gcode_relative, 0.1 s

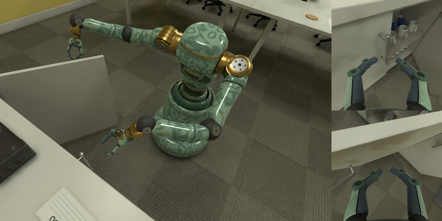R 352 -555 686, 50 8 -86, 64 -70 31, 12, tips 0 -11 96, 0 11 97. L 615 -92 680, 68 -55 -49, -63 -77 -2, 29, tips 0 20 97, 0 -20 97. Camera 741 174 1234, -56 -26 -79, -53 84 11

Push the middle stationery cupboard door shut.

T1 G91 G1 X0.0 Y0.1 Z-3.5 A0.0 B-0.2 C0.0 S12.0
T2 G91 G1 X-0.4 Y-0.2 Z-3.3 A0.0 B-0.2 C0.0 S28.8
